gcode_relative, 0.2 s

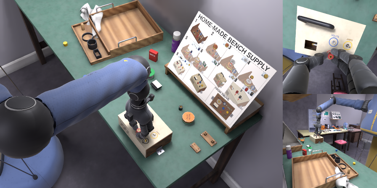R 727 -401 101, -1 -1 -100, 56 -83 0, 8, tips 0 -17 177, 15 11 178, -15 14 179. Base. Camera 608 -994 1159, 13 58 -80, 98 -22 0

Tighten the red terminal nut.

G91 G1 X0.3 Y-0.2 Z-0.3 A0.0 B0.0 C-7.2 S0.0
M100 (thumb) 0.0 4.0 -1.3
M100 (index) 0.0 2.0 -0.6
M100 (middle) 0.0 -3.8 -0.7
